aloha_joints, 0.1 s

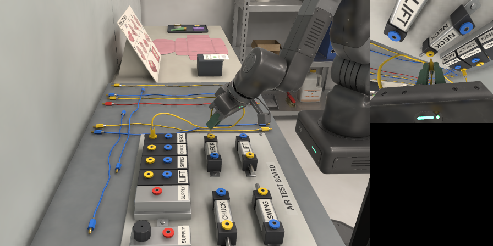R joints -32 34 120 -68 37 136, 474 85 96, 41 -40 -82, 69 72 0, 12. Torso joints 454. Base. Camera 571 898 524, -2 -88 -47, -100 2 0
[-0.562, 0.591, 2.102, -1.182, 0.647, 2.372, 0.11, 0.454, 0.000, 0.000, 0.000]

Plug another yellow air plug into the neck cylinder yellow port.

[-0.557, 0.605, 2.108, -1.209, 0.638, 2.400, 0.00, 0.454, 0.000, 0.000, 0.000]
